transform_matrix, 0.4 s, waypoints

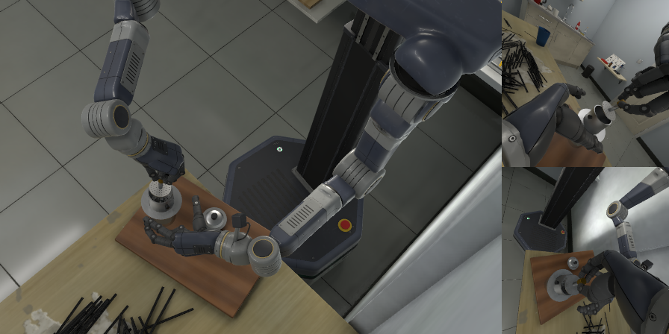R 498 -26 217, 19 8 -98, -88 46 -13, 7, tips 15 36 124, 24 59 125, 6 58 125, -10 43 55, -22 42 51. L 511 32 150, -12 -94 -33, -99 12 0, 96, tips 15 12 123, 23 -106 124, 6 -106 125, -10 -40 66, -22 -39 60. Base. Camera 758 473 1363, -34 -31 -89, -79 60 9
right matrix: -0.438 -0.878 0.192 0.498 -0.884 0.460 0.084 -0.026 -0.162 -0.133 -0.978 0.217; gripper: 0.007; thumb: 0.015 0.036 0.124; index: 0.024 0.059 0.125; middle: 0.006 0.058 0.125; ring: -0.010 0.043 0.055; little: -0.022 0.042 0.051
left matrix: -0.041 -0.992 -0.116 0.511 -0.324 0.123 -0.938 0.032 0.945 -0.001 -0.327 0.150; gripper: 0.096; thumb: 0.015 0.012 0.123; index: 0.023 -0.106 0.124; middle: 0.006 -0.106 0.125; ring: -0.010 -0.040 0.066; little: -0.022 -0.039 0.060
base: 0.000 0.000 0.000

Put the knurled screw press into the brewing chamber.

right matrix: -0.439 -0.878 0.192 0.498 -0.884 0.460 0.084 -0.026 -0.162 -0.133 -0.978 0.217; gripper: 0.000; thumb: 0.016 0.048 0.120; index: 0.022 0.053 0.123; middle: 0.005 0.051 0.122; ring: -0.010 0.044 0.055
left matrix: -0.041 -0.992 -0.116 0.510 -0.309 0.123 -0.943 0.028 0.950 -0.003 -0.312 0.146; ring: -0.010 -0.041 0.066; little: -0.021 -0.039 0.060
